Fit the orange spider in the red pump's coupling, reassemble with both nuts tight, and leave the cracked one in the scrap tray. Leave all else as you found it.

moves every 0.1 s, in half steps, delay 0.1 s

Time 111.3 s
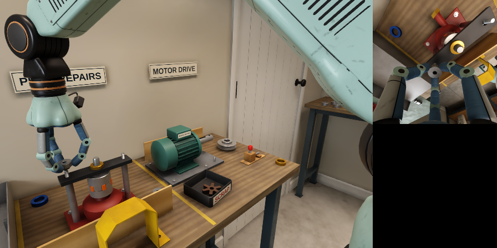C518 R433557355500600500582500443023t500481646i517509646m483510646e508460327

R500510500
R500512500
R500510500
R500496500
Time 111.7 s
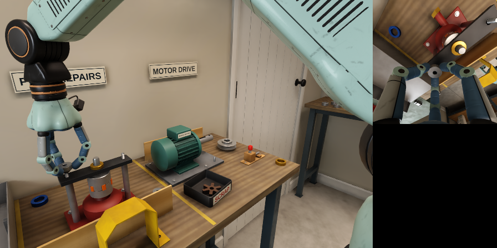C518 R433559355500600500582500443023t500481646i517510646m483510646e507461327

hold
hold
hold
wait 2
R498500501
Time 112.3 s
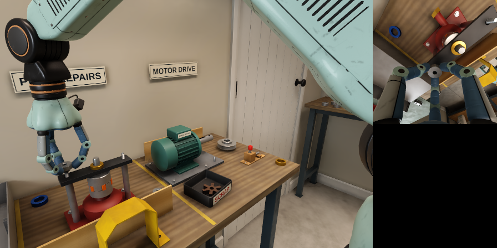C518 R433558355500600500582500443023t500481646i517510646m483510646e508460327

R498502504
R495502504
R496502501
R496502498
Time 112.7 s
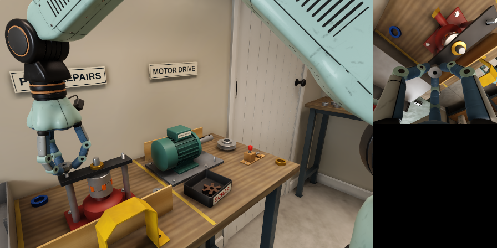C518 R433558355500600500582500443023t500481646i517510646m483510646e507461327

R498500497
R500500497
R503500498
R504500499
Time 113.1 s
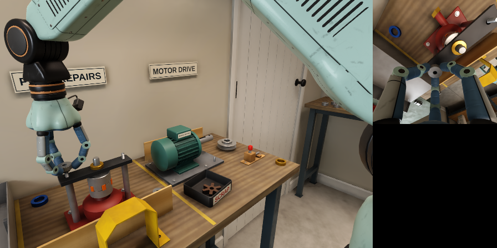C518 R433558355500600500582500443023t500481646i517510646m483510646e507461327

R504500502
R502500506
R499500506
R498500504
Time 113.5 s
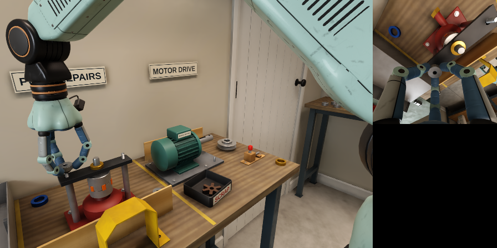C518 R433558355500600500582501443023t500481646i517510646m483510646e508460327

R495500504
hold
R498502501
R500504500
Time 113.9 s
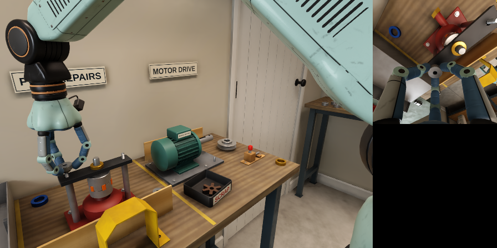C518 R433558355500600500582500443023t500481645i517510646m483510646e507461328

R500508500
R500510500
R498510501
R498508501
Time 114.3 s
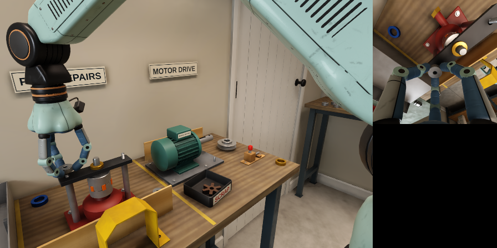C518 R433560355500600500582500443023t500481646i517510646m483510646e507461328

hold
hold
R500502500500550500500
R500502500499598498500
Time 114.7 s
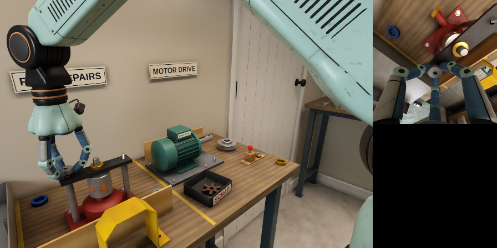C518 R433561355500600500579500439023t500481645i517510646m483510646e507461328

R500502500499614498500
R500502500499618498500
R500502500500618500500
R500502500500618500500
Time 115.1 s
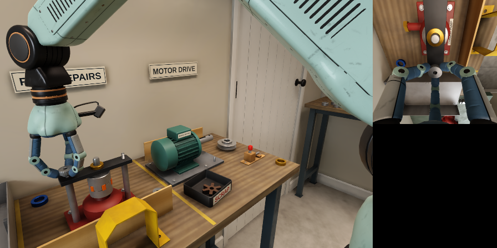C518 R433561355500600500505500400023t500481645i518509646m484511645e507461328

R500502500497618500500
R500502500497616500500
R500502500499616498500
R500502500499616498500
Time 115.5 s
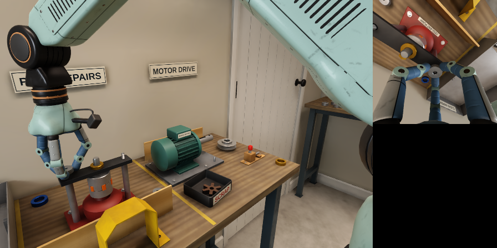C518 R433561355500600500426500433023t500481646i518509646m484511645e507461328

R500502500500618500500
R500502500500616500500
R498502501497616500500i478490488m519486487
R498502501497616500500
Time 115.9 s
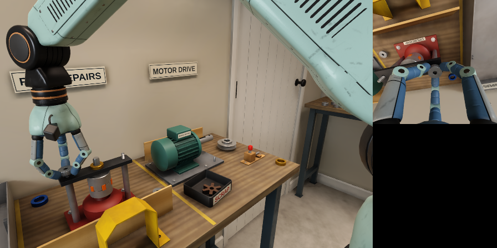C518 R433561355500600500401500515023t500481646i518509646m484510645e507461327

R500502500500618500500
R500502500500614500500
R498502501497616500500
R498502501497618500500
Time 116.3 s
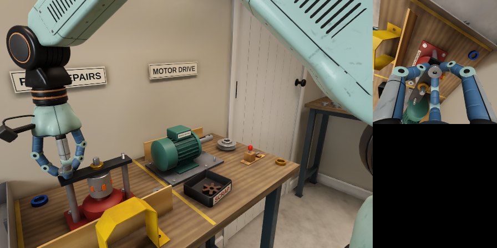C518 R433561355500600500440500580023t500481646i517509646m483510645e507461328

R500502500500616500500
R500502500500618500500
R498502501499618498500
R498502501499614498500
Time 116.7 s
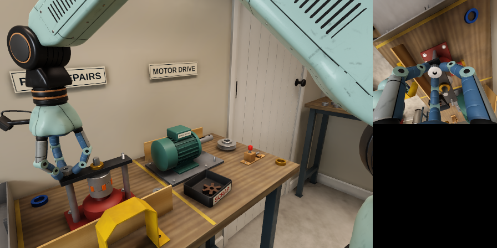C518 R433561355500600500535500594023t500480646i517509646m483510645e507461328

R500502500500616500500
R500504500500618500500t500513494i484493492m515490491
R500504500500618500500t500504499i494497498m506496498
R500502500500598500500t500499500i501500500m499500500
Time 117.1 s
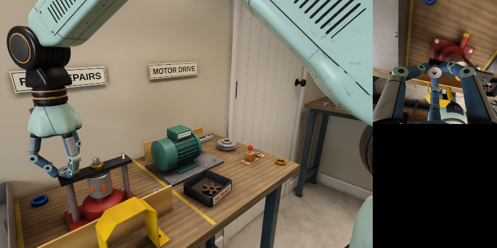C518 R433561355500600500591500542023t500480646i517510646m483510645e507461328

R500502500500518500500t500497500i503501500m498501500
R498504501500432500500t500497500i502502500m498501500
R498502501500392500500
R500500500500384500500
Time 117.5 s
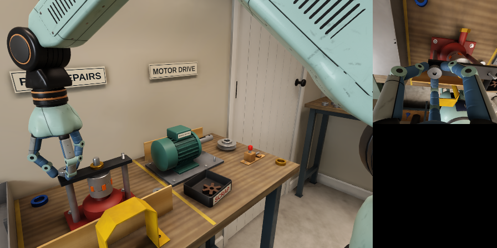C518 R433561355500600500593500538030t500477646i520511646m480511646e507462328

R500498500501384502500
R500498500501384502500
R500500500501382502500
R500500500500384500500t500499500i502501500m499501500
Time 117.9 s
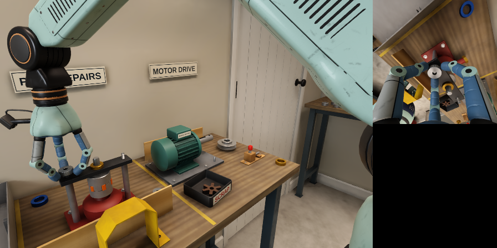C518 R433561355500600500540500592030t500476646i520511646m480511646e507461328

R500500500502384499500
R500500500501384502500t500498500m498501500
R500500500501382502500m498501501
R500498500501386502500
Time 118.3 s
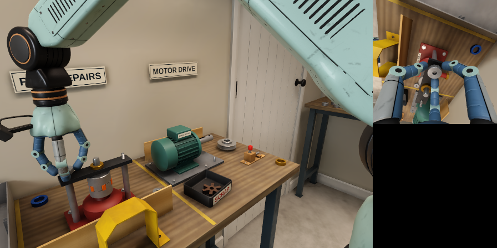C518 R433561355500600500453500588033t500475646i521512646m479512646e507461328

R500500500502382499500i501501501
R500500500502384499500
R500500500500384500500
R500500500501384502500
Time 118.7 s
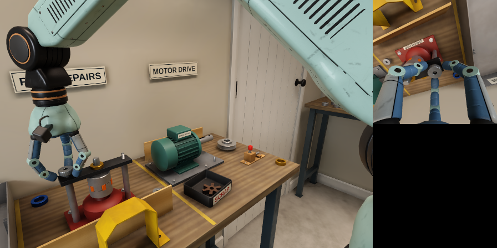C518 R433561355500600500402500520036t500474646i522513647m477513647e507462328

R500500500501384502500
R500500500500382500500
R500500500502384499500
R500500500503384500500
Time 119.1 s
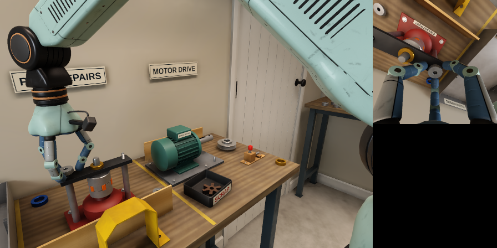C518 R433561355500600500430500429036t500474646i523513647m477513647e507462328

R500498500501384502500
R500498500501382502500
R500500500501384502500
R500500500500384500500t500504501i495497500m504498500
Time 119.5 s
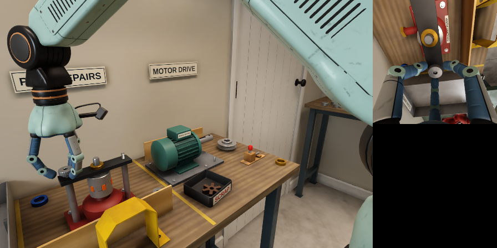C518 R433561355500600500511500401036t500474646i523513647m477513647e507461328

R500500500502382499500
R500500500503392500500t500505500i495497500m505498500
R500500500501434502500t500503499i496497498m504498499
R500500500500486500500t500508496i489493494m511494495
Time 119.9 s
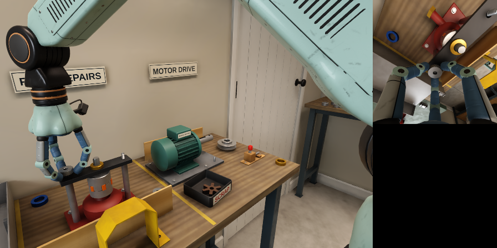C518 R433561355500600500580500440028t500479647i519511647m481511647e507461328

R500500500500546500500t500514493i481489489m518489490
R500500500500592500500t500517491i478487486m522487486
R500498500498614501500t500516492i478488487m521487487
R500498500497616500500
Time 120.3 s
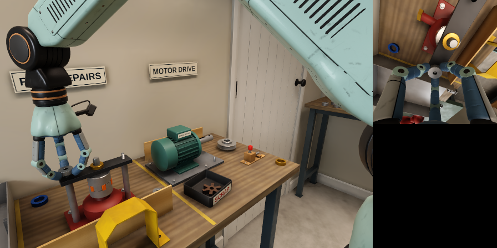C518 R433561355500600500557500418024t500481645i517510646m483510646e507461328

R500498500499616498500
R500498500499618498500
R500498500500616500500
R500498500500614500500
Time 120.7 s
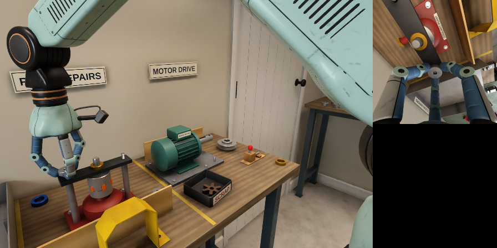C518 R433561355500600500462500408023t500481645i517509646m483510646e507461328

R498498501498618501500
R498498501497618500500
R500498500497616500500
R500498500499618498500
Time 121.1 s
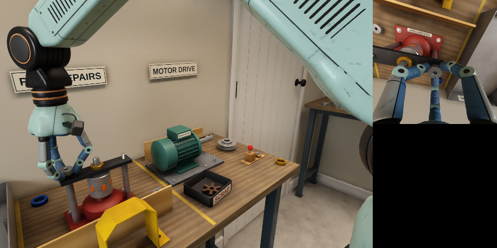C518 R433561355500600500404500472023t500480646i518509646m483510646e507461328

R500498500500616500500
R500498500500614500500i478490487m520487488
R498498501498618501500
R498498501497616500500
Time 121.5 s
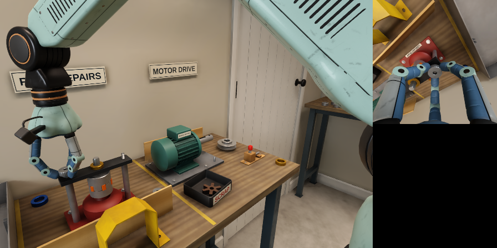C518 R433561355500600500418500557023t500480646i517509646m483510646e507461328

R500498500499614498500
R500498500500616500500
R500498500500618500500
R501498502500616500500
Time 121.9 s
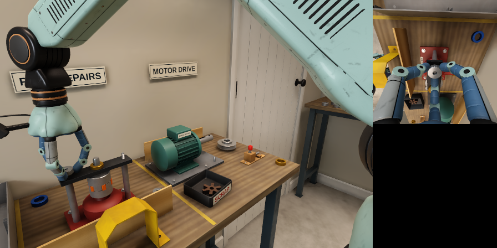C518 R433561355500600500491500600023t500480646i517510646m483509646e507462328

R501498502498618501500
R500498500498616501500
R500498500499616498500
R500498500499616498500t500512494i484492491m516491491
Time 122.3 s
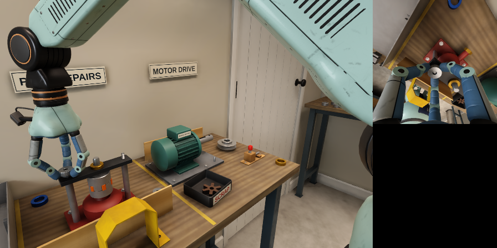C518 R433561355500600500571500570023t500480646i517510646m483509646e507461328

R500498500500618500500t500504499i494497498m506497498
R500498500500608500500t500499500i501500500m499500500
R500498500500566500500t500497500i503501500m498501500
R500500500500522500500t500497499i502502499m497501499
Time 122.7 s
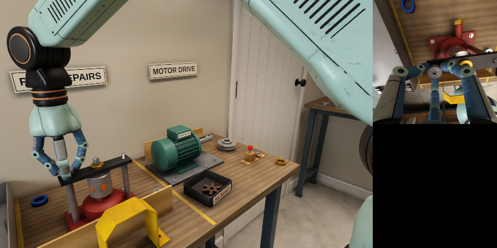C518 R433561355500600500600500496027t500479646i519510646m481511646e507461328

Rt500498500
Ri501501500m499500500
R500500500500492500500i502501500
R500500500500452500500t500499501i502501501m499501501
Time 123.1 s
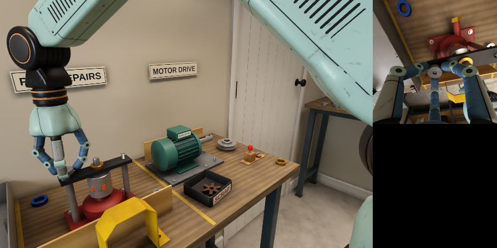C518 R433561355500600500600500493031t500476646i520512646m479512646e507461328

R500500500500408500500t500498501i502501501
R500500500500388500500
R500500500501384502500t500499500m499501500
R500500500501384502500
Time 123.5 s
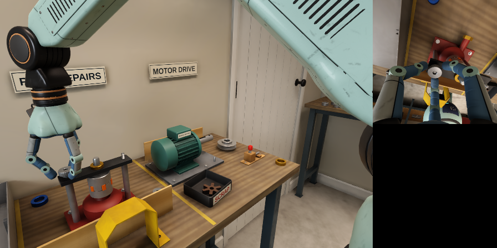C518 R433561355500600500582500557034t500475647i522513646m478512646e507462328

R501498502501384502500
R500500500503382500500
R500500500502384499500
R500500500500384500500
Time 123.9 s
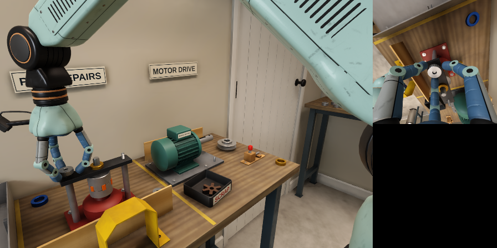C518 R433561355500600501507500600035t500474647i522513646m478513646e507461328

R500500500500386500500
R500500500501382502500
R500500500501384502500
R500498500500384500500
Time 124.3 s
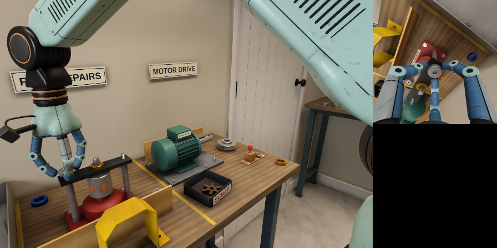C518 R433561355499600500427500568035t500474647i522513646m478513646e507461328

R500500500502384499500
R500500500503384500500
R500500500501384502500
R500500500500386500500
